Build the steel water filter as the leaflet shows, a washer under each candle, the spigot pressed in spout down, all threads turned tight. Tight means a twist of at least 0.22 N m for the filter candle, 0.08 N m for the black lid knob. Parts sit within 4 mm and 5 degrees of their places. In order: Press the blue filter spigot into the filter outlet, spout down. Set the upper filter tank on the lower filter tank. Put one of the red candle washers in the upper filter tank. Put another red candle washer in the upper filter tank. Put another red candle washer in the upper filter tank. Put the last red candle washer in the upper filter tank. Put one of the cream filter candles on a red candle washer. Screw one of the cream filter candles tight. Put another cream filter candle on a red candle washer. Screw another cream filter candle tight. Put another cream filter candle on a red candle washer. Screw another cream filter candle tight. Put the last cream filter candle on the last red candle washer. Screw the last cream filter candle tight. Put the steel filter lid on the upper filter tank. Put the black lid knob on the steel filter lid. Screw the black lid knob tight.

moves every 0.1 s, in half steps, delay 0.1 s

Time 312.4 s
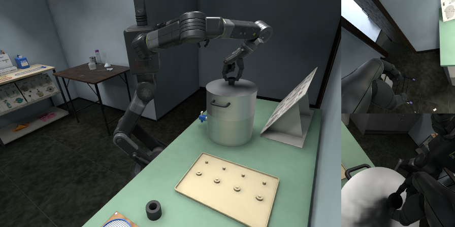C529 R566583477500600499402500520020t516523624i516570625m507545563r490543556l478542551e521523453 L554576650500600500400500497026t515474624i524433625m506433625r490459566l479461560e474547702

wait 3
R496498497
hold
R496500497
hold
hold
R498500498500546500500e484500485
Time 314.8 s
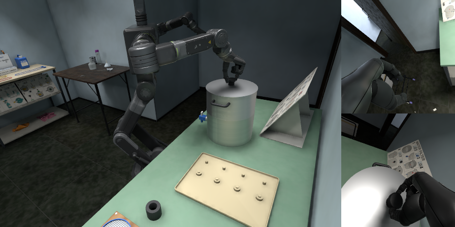C529 R566583476500600500596500527019t515523624i516571625m507545563r490543556l478542551e476541428 L554576650500600500400500497026t515474624i524433625m506433625r490459566l479461560e473547702

R498500500498600500500
R498500500498608500500
R500500502498614500500
R500500502498618500500
R500500502498620502500e613448556
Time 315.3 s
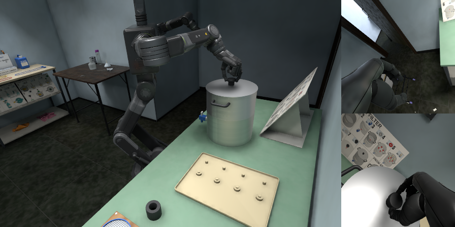C529 R565584476500600501581500441019t516523624i516571625m507545563r490543556l478542551e493532433 L554576650500600500400500497026t515474624i524433625m506433625r490459566l479461560e474547702

R500500500500622502500
R500500500500622502500e595456567
R500500502498622502500e580450569
R500498500498620502500e567452567
R500498500500608502500t501508499i500492499e550458558
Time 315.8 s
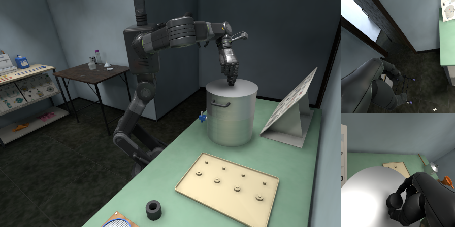C529 R565584476501600500490500401020t516523624i516570625m507545563r490543556l478542551e515521449 L554576650500600500400500497026t515474624i524433625m506433625r490459566l479461560e474547702

R500498500500566502500t500502500i500498500
R498498500500526500500t500499500i500501500
R498500498t500498500
Rt500498500i500502500
Rt500498500i500502500
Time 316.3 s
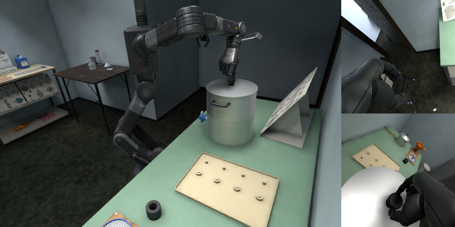C529 R565584476500600500452500413023t515521624i515572625m507545563r490543556l478542551e518518453 L554576650500600500400500497026t515474624i524433625m506433625r490459566l479461560e474547702

Rt500497500i500504500
Rt500497500m500500502r500499501l500499501
Rt500497500i500503500m500499505r500497503
R498498500m500500506r500498506l501498505
R498498500500486500500m500500506l501499503
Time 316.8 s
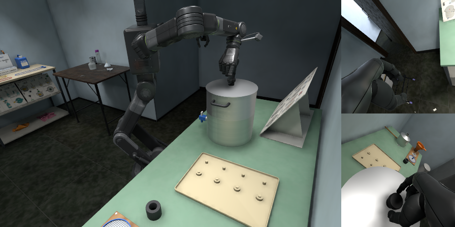C529 R565584476500600500452500412029t515517624i515577625m507544568r490540559l478540553e518518453 L554576650500600500400500497026t515474624i524433625m506433625r490459566l479461560e473547702

R498498498500444500500i500501500m500500505l501499506
R500498498500406500500m500499504r500500502e458494467
R498498498500386500500m500499503r500500502l500499504
R498498500500382500500r500500502
R498500500500380500500r500500502
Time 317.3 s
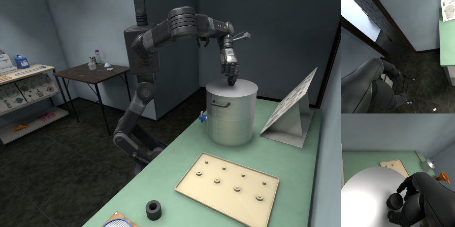C529 R565584476500600500524500403029t515516624i515577625m507543574r490540564l478539559e507519444 L554576650500600500400500497026t515474624i524433625m506433625r490459566l479461560e474547702

R500500500500380498500r500500502
R500500500500380498500e395582431
R498498498500382500500
R499498496500388500500
R500498498502394498500
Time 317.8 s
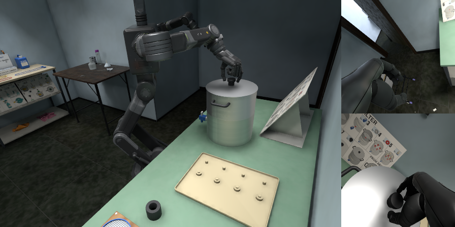C529 R565584476499600499595501470029t515516624i515577625m507543574r490540566l478539560e484536430 L554576650500600500400500497026t515474624i524433625m506433625r490459566l479461560e473547702

R502498500502400498500
R502500500502402498500
R502500500502404500500
R502500498502404500500
R504498499502404500500
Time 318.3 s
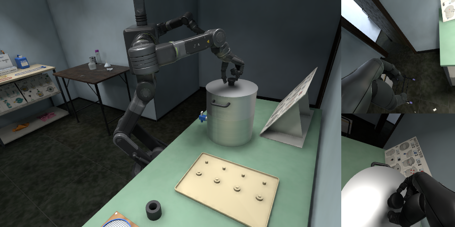C529 R565584476499600499586501551029t515516624i515577625m507543574r490540566l478539560e477541428 L554576650500600500400500497026t515474624i524433625m506433625r490459566l479461560e473547702

R504498501502400500500
R502498500502396500500
R502498502500390500500
R502498502500384500500e594468535
R502500502500380500500
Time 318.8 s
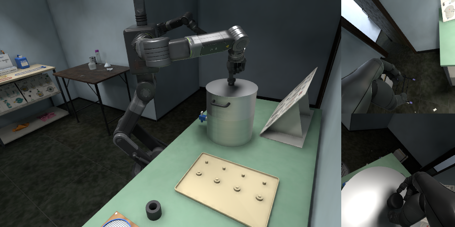C529 R565584476500600499512501599029t515516624i515577625m507543574r490540566l478539560e493536433 L554576650500600500400500497026t515474624i524433625m506433625r490459566l479461560e474547702

R502498502500378500500
R500500502500380500500e595484555
R498500502500380500500e586474560
R498498502498380502500
R498498500498380502500t500501500
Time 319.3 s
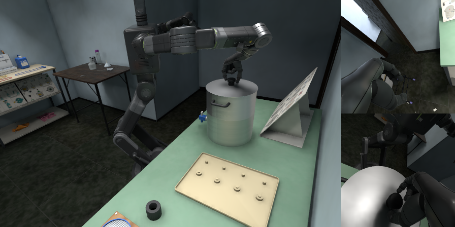C529 R566584477500600501420500560029t515516624i515577625m507543574r490540566l478539560e515530446 L554576650500600500400500497026t515474624i524433625m506433625r490459566l479461560e474547702

R498498500498408502500t500505500i500496500e541490539
R498498498498448500500
R496498497498478500500t500504500i500496500
Rt500503500i500496500
Rt500503500i500496500
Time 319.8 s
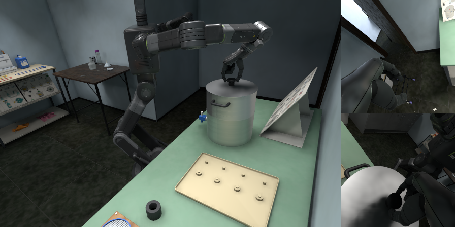C529 R565584477500600500402500520022t515521624i515573625m507543574r490540566l478539560e520529451 L554576650500600500400500497026t515474624i524433625m506433625r490459566l479461560e474547702

R498500498498500500500t500499500i500496500
Rt500499500i499500500
R498498500t500505499i500496499m500500499r500500499l501500499
R500498500500514500500t501511498i501491498m500500497r500500497l501501498
R500498500500556500500t501513498i502488498l501501497
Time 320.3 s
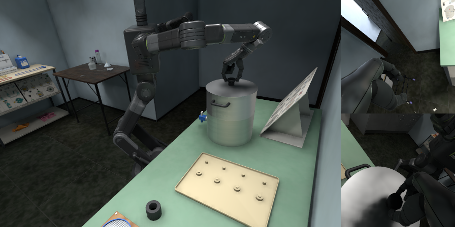C529 R565584477500600500403500522020t515522624i515570625m507543573r490540565l479539559e520529451 L554576650500600500400500497026t515474624i524433625m506433625r490459566l479461560e474547702

R498500500500596498500m500500497r500500497e459508461
R498500498500616498500t501512498i501488497m500500497r500500497l501500498
R498498498500620500500t501513498m500500497l500500498e426510444
R498498498502622500500m500500497r500500497l500500498
R498500500502622498500m500500497l500500498e402514442
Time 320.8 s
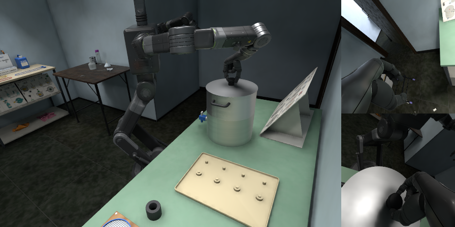C529 R566584477499600499460501592019t514522624i515569625m507543568r490540560l479540555e506532439 L554576650500600500400500497026t515474624i524433625m506433625r490459566l479461560e473547702

R498500500500620498500t503513497m500500497r500501497l500501498
R496498499500618500500
R496498499502614498500m500501497r500501498l500501498
R498500502502610498500
R498498502500602498500
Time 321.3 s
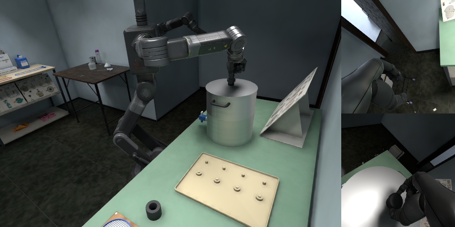C529 R566584476499600500556501583019t514523624i515570625m507544563r490541557l478541552e483538429 L554576650500600500400500497026t515474624i524433625m506433625r490459566l479461560e474547702

R500498502500596498500m500501499r500501499l500501499
R500498502500594498500
R499498504500594500500
R499498504498594500500r500502499
R500500502498596500500
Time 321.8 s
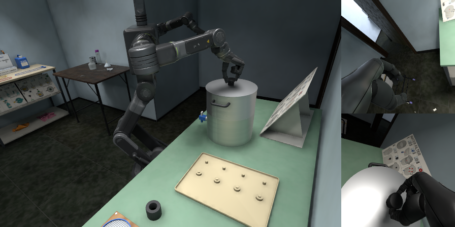C529 R565584476499600501599501516020t515523624i515570625m507545562r490542556l478542551e477541428 L554576650500600500400500497026t515474624i524433625m506433625r490459566l479461560e474547702

R500500502498602500500
R500498502498608500500e574456521
R502498502498612500500
R502498502498618500500e608438549
R502500502498620502500e608436559
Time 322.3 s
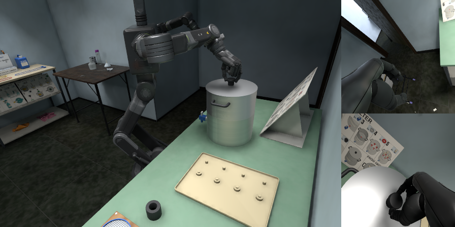C529 R565584477500600502572501430020t515523624i515570625m507545562r490543556l478542551e494531434 L554576650500600500400500497026t515474624i524433625m506433625r490459566l479461560e474547702

R502498500496624501500
R502498500496622501500e593462567
R500500500498620502500e579466567
R500500500500620502500e563462564
R500498498498600502500t500507499i501493499e544464553
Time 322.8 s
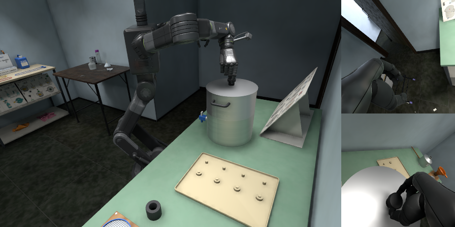C529 R565584477501600501476501403020t515523624i515570625m507545562r490543556l478542551e515521450 L554576650500600500400500497026t515474624i524433625m506433625r490459566l479461560e474547702

R500498498498558502500t500501500i500499500
Rt500499500i500501500
Rt501499500i500501500
Rt501498500i500502500
Rt501498500i500503500
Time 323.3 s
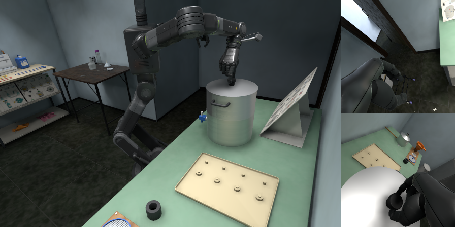C529 R565584477500600500452500412023t515520624i515572625m507545562r490543556l478542551e518518453 L554576650500600500400500497026t515474624i524433625m506433625r490459566l479461560e474547702

Rt501495500i500505500m500499504r500499502l500499501
Rt500496500m500499506r500498506l501498505
Ri500503500m500500506r500498504l500499503
Rm499500506r500497504l501499505
R498498500500480500500m499499505r500498504l501499504
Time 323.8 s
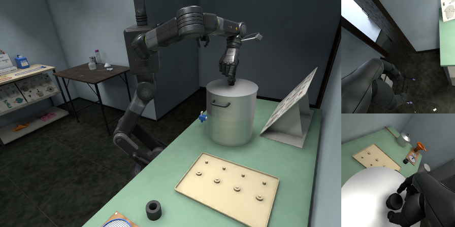C529 R566584477500600500452500412030t515516624i515577625m507544570r490541561l478540555e518518453 L554576650500600500400500497026t515474624i524433625m506433625r490459566l479461560e474547702

R498498498500436500500m500499504e473494478
R498498498500400500500l500500502
R496498497502384500500r500500502e437504448
R498498500502382500500m500500501l500500501
R498500500500382498500r500501501
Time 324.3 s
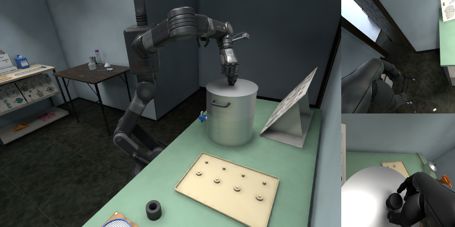C529 R566584477499600501528501404030t515516624i515578625m506543574r490539565l479539559e507519444 L554576650500600500400500497026t515474624i524433625m506433625r490459566l479461560e473547702

R498500500500382498500r500501501e402566428
R498500498500382498500
R500498498500384500500
R500498498500388498500
R500498498502394498500
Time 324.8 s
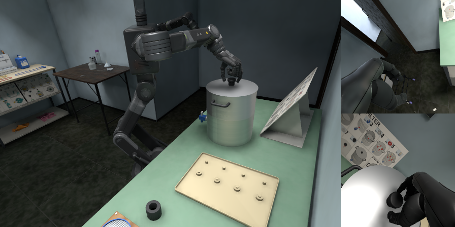C529 R565584477499600500596500473030t515516624i515578625m506543574r490540566l479539559e483535430 L554576650500600500400500497026t515474624i524433625m506433625r490459566l479461560e473547702

R502500498502400498500
R502498498502404500500
R502498498502406500500
R502498498502406500500
R502500500502406500500
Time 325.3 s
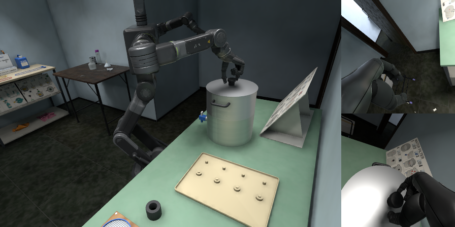C529 R565584476499600500585501553030t515516624i515578625m506543574r490540566l479539559e477541428 L554576650500600500400500497026t515474624i524433625m506433625r490459566l479461560e474547702

R502500500502402500500
R504498501500396500500
R504498501500388498500
R502498502502382498500
R501500504502382500500
